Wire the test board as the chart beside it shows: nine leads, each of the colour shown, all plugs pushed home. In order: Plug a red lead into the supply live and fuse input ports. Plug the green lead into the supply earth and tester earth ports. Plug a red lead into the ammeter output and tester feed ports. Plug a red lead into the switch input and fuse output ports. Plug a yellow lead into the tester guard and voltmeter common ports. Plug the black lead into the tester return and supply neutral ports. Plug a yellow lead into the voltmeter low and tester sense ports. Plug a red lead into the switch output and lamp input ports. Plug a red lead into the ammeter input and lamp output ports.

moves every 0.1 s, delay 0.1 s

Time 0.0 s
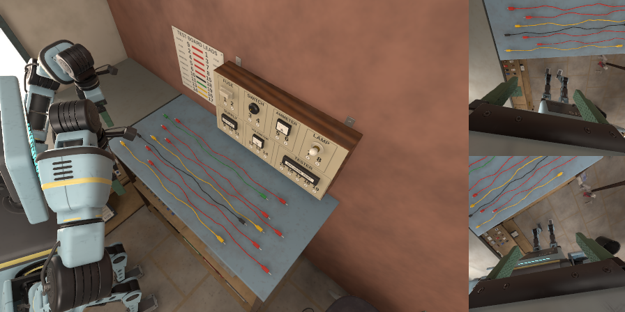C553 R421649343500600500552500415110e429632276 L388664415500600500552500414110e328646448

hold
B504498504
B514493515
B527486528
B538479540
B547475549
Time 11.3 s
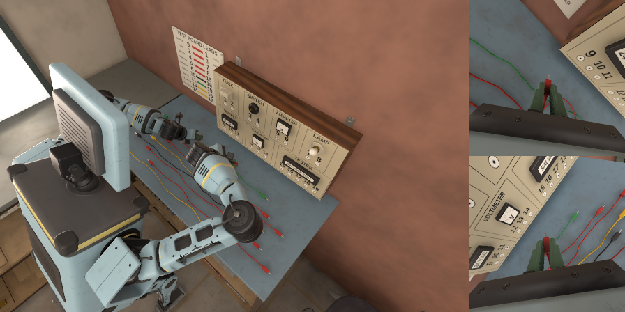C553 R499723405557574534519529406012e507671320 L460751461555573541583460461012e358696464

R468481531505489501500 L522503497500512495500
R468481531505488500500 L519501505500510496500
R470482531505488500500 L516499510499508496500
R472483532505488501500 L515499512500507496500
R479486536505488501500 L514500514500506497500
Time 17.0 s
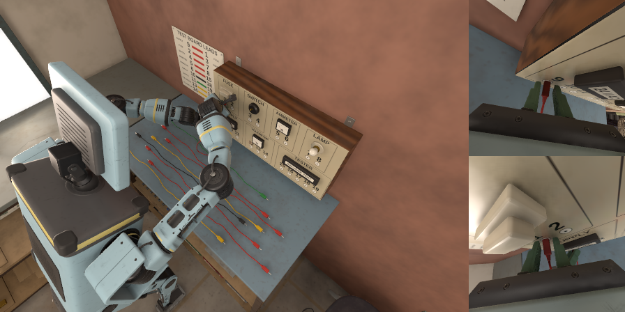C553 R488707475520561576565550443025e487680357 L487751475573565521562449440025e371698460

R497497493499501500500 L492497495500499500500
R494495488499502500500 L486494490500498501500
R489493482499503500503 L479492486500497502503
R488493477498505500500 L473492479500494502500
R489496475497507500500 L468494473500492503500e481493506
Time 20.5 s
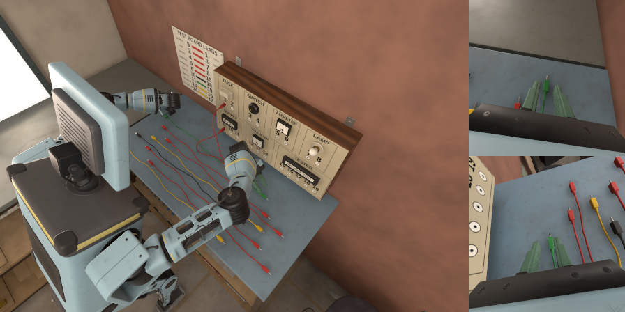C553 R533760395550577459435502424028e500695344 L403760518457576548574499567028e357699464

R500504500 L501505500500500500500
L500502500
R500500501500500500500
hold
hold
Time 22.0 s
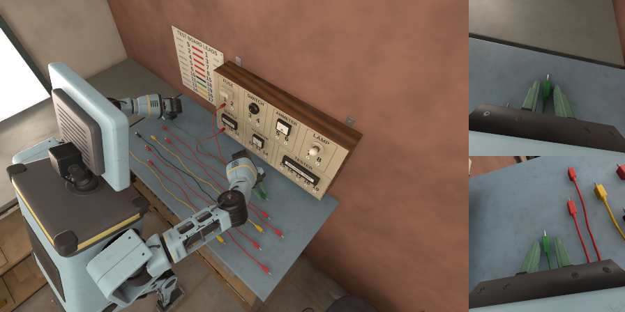C553 R534773392547577457433500426028e500703345 L400773522455577546571500570028e361706463

hold
R501502500500500500472 L500502500500500500472
hold
hold
hold
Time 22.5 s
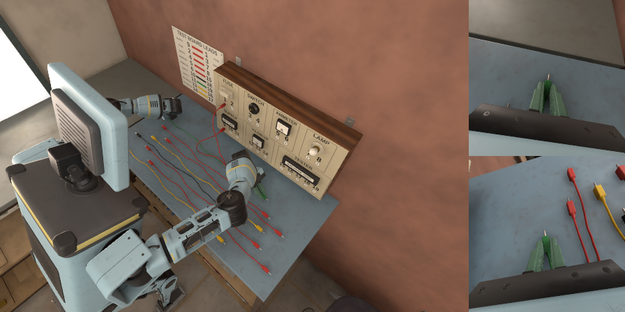C553 R534773392547577456433500426012e499703345 L400773522455576546571500570012e361706463

hold
hold
R501499501 L502497501500501500500
R500495502500499500500 L503491499
R499487503500498500500 L504481496500502499500
R498482502499497500500 L505473491500504499500
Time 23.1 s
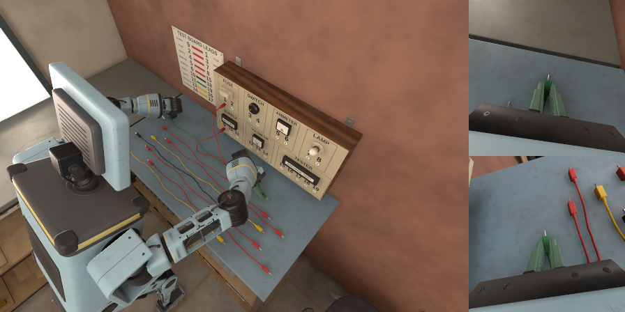C553 R534771393548577457433500425012e500702345 L401770522455577546572500570012e360705463

R500481500499495500500 L507464485500507499500
R504483499499492500500 L508460480500509499500
R508488497498490500500 L509457476500510498500e480472503
R511493495497488500500 L510457473500511498500
R513495493497487500500 L510456472499512498500
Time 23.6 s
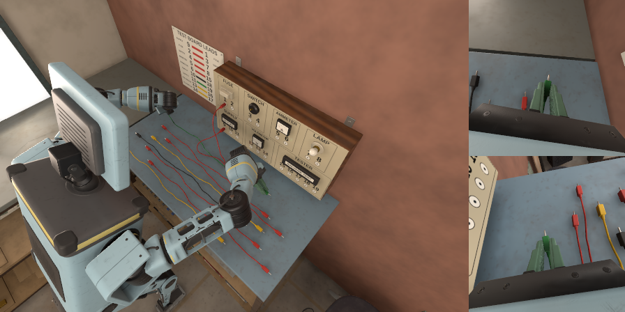C553 R536763392554575462445498417012e502696341 L406749512466577553582497557012e351693465

R514495493498487499500 L510457471499512498500
R514495493498487499500 L510461469500512498500
R514496493498487500500 L512468467500512498500e492482498
R514496493498487500500 L513480463500512498500
R514496493497486500500 L514491458500513498500
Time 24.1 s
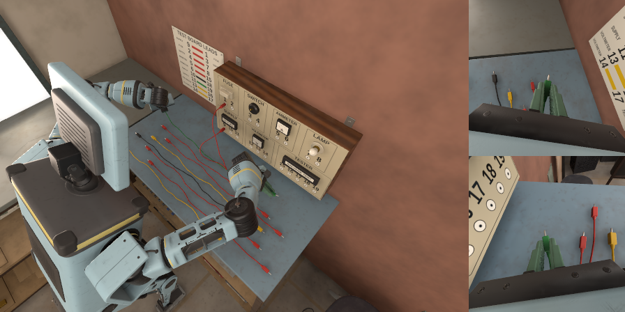C553 R544760389562574474467494406012e507692332 L411729495483578560593493536012e344683465

R514497493497486500500 L515503455500513498500
R514495494498487500500 L516510453500512498500e508501500
R513496493498487500500 L517514451500512498500e515502499
R513496493497486499500 L519514452499512498500e520504498
R514495494497486499500 L524514454499513497500e524505497
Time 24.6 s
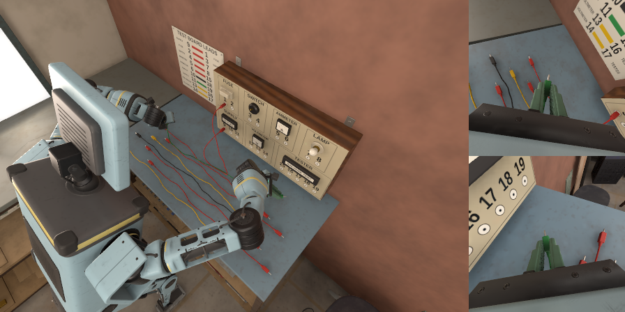C553 R550758385567573485490490401012e510689322 L419732472499578562598489516012e347682465

R514497493498487500500 L528516457500513497500e530505495
R513496493498487500500 L533516461500512498500e535507493
R513496493498487500500 L538516463500512498500e537508491
R513496494498486500500 L540516464500513497500e537508488
R513497493497486500500 L540517465500513497500e535508487
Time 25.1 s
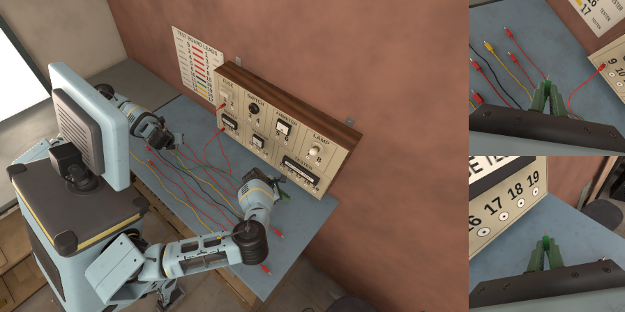C553 R558756382570572500515485402012e513686311 L435740448517578560599485492012e365685461

R512497493497487500500 L540516465500513498500
R512497493498487500500 L540516465500513498500
R513496493498487499500 L540514470500513497500e529510484
R513496493497486500500e501505478 L540513478500513497500e523508486
R512496493497486500500 L539510493500513497500e514506491
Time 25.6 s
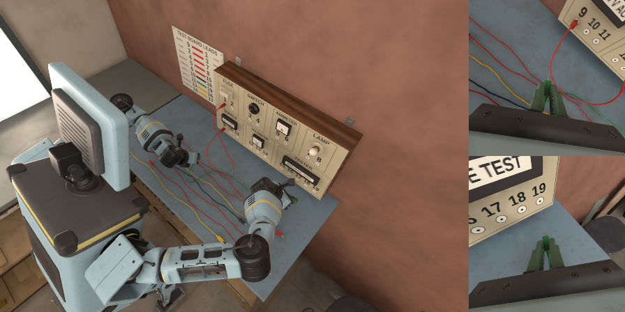C553 R565754378568572514539481410012e514685300 L457748430534577554593481469012e384691453

R512496493498487500500 L539506508500513497500e506505496
R512496494498487500500 L538503524500513497500e499504501
R512496494498487499500 L537500534500513497500e495504504
R512497496498488499500 L536499538500512498500e494504504
R512498500498490500500 L535499538500511498500e498505501
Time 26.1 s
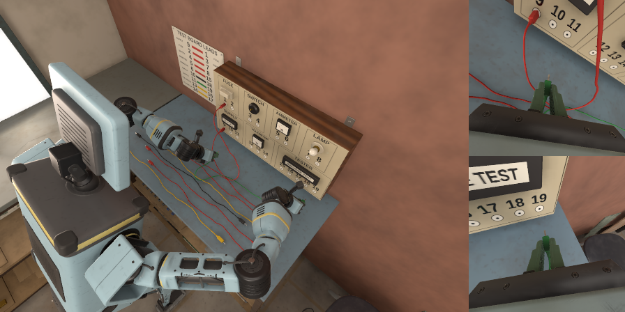C553 R572752374563572529562476426012e514686290 L481752437550575543581477446012e387694451

R513499504498492500500 L531499535500510497500e502503499
R512500508499494500500 L526500530500508498500e503505498
R510500510499496500500 L520499524501505498500e505505497
R508499510 L515498518500503499500
R506499508500498500500 L510498512500502499500
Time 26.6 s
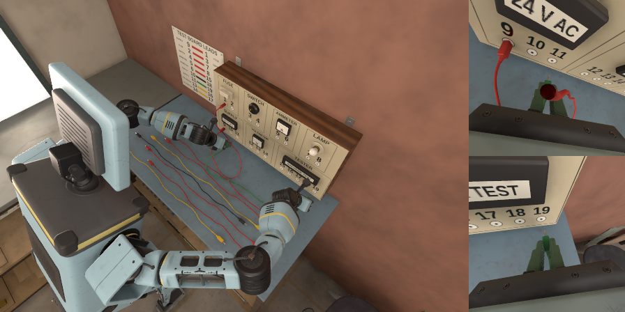C553 R578751377559573535571474434012e514686292 L495752451558573535572474435012e389696449

R504499505 L506499508
L502500504500501500500
hold
hold
R500501500
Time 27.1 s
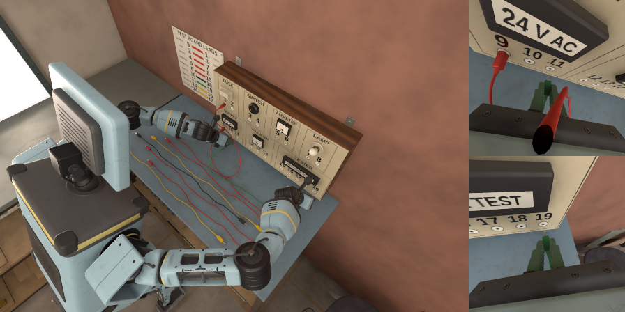C553 R580751379558573536572474435012e514686295 L498751455560573533570474433012e390697449

hold
R501500502 L501499502
R502499504499500500500 L502498503
R503499505 L503498503
R503499505 L503499503499500500500
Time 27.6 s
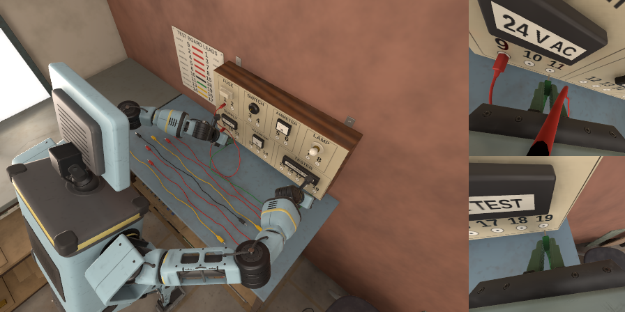C553 R580751380558573535572474436012e514686296 L498751456560573534570474433012e390697448

R503499504 L503500504
R503499503 L503500504
R503500504 L504500503
R504500504 L504500504
R504500504 L503500504
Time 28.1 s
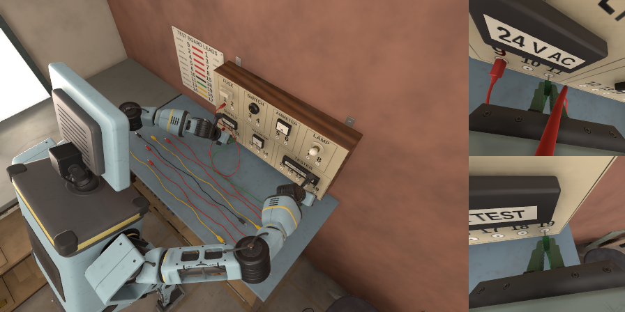C553 R582751382558574535572474436012e514687299 L500751458559573533570473433012e391697447

R504501505 L504499505
R505501506 L505499506
R505501506 L506499507
R505501506 L505499506
R506501507 L506500507
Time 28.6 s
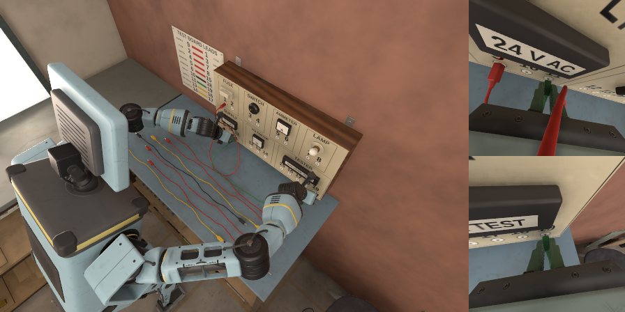C553 R583751384558574534572474436012e514687302 L501751459559574532570473433012e393698446

R507501508 L507500509
R508501510501499500500 L508500510
R508501510 L509500511
R502502502500500500500 L501502501500500500500
R502502502501499499500 L501501502501500499500
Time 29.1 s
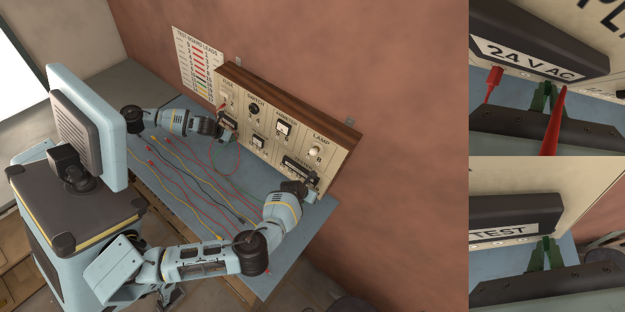C553 R584751385557575534572474436012e514688304 L502751460559575532570473433012e394699445

hold
hold
hold
hold
R501501502 L501500503501499500500
R500501501501499499513 L501500503501499500513
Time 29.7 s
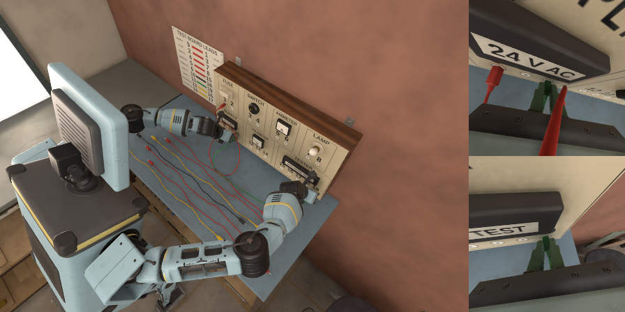C553 R584751385557574534572474436012e514688303 L502751460559574532570473433012e393699446

hold
R500501501500500500500
hold
R500499499 L499499499
R498498497 L498498497
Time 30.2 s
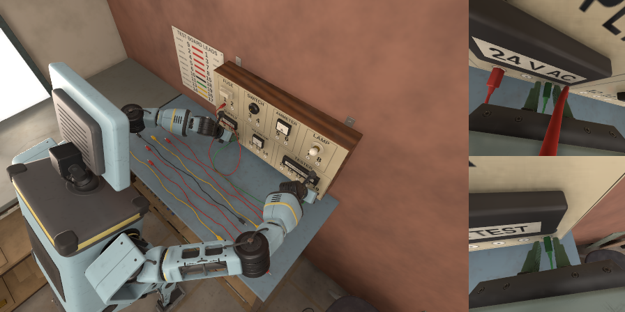C553 R584751385558574535572474436025e514688303 L502751461559574533570474434025e394699445

R495496495 L495496496
R490493492 L490493492
R485490488 L485490488
R480488482 L480488483
R476489477 L476488478e481487513
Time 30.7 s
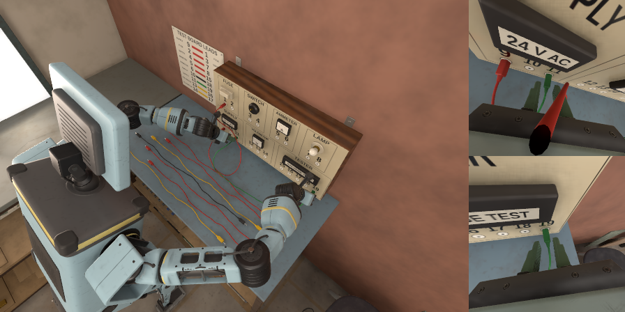C553 R580748382558574535572474436025e514685296 L498748457559574533570474434025e390696449

R473490473 L473489472e481486512
R471491470 L471491469500500500500e484490510
R472493470 L473493470e486491508
R475495474 L476495473e491494505
R482496481 L482496480e494495503
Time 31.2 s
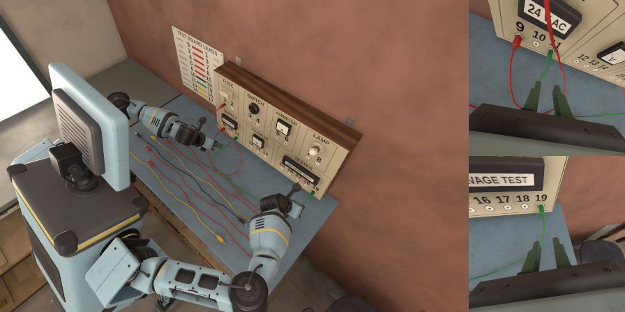C553 R564742365558573535572474436025e511684276 L482742441559573533570474433025e380690455

R489498488e496507484 L489498488
R495500494e499506492 L495500495
Re500503497
hold
hold
